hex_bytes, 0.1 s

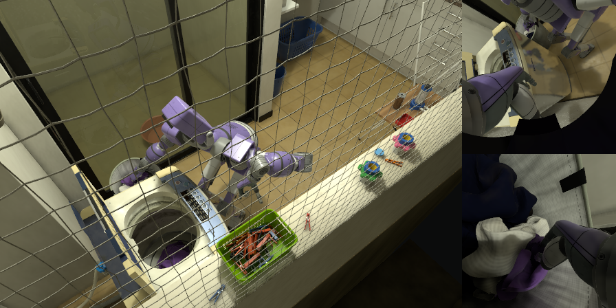R -736 1974 1334, -26 87 41, -73 10 -67, 0, tips 15 43 120, 16 59 123, 7 44 65, -10 41 58. L 59 1337 775, 19 85 -49, 79 -43 -44, 71, tips 15 12 123, 15 -105 123, 6 -44 74, -10 -40 66. Base. Camera 2300, -2 79 62, 100 2 0

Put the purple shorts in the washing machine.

800800800800800800FFF80080080080080080080180D7EF80080080080080080080080080041E800800800800800800800800800800800800800800800
